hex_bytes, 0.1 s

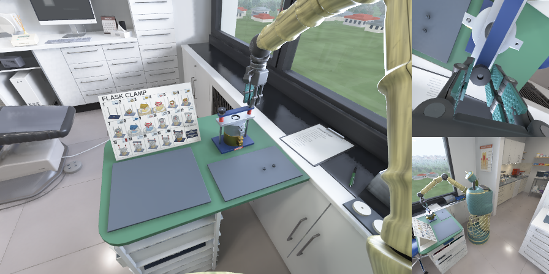R 209 420 759, 0 100 0, -51 0 86, 32. Base. Head -5 40. Camera 652, 0 64 76, 100 0 0

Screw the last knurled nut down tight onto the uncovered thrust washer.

80080080081680DA8BC58800800800800800
